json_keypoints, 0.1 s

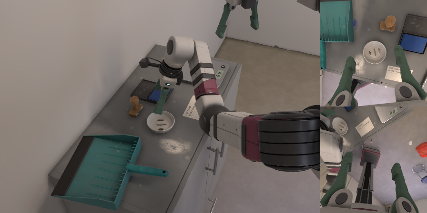R 525 52 1155, 0 0 -100, 0 -100 0, 100. L 560 298 932, 11 32 -94, 95 -32 0, 100. Camera -174 520 1653, 68 -21 -70, -34 -94 -4
{"right": {"points": [524.8, 52.0, 1275.3, 524.7, 112.0, 1155.3, 524.7, -8.0, 1155.3]}, "left": {"points": [546.1, 259.7, 1045.3, 616.3, 278.7, 932.5, 502.8, 317.5, 932.2]}}

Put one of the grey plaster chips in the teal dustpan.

{"right": {"points": [524.6, 52.1, 1275.4, 524.5, 112.1, 1155.4, 524.6, -7.9, 1155.4]}, "left": {"points": [546.3, 259.8, 1043.1, 615.9, 279.1, 930.0, 502.3, 317.9, 930.4]}}
